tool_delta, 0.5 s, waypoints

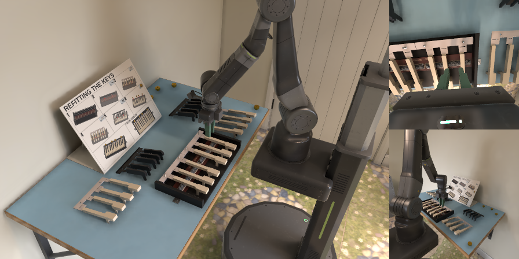R 69 904 1104, 2 100 -1, 47 0 88, 22. Base. Camera 1004, 1 63 78, 100 -1 0

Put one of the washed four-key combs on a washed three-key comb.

R511635493500486504549 B500500500
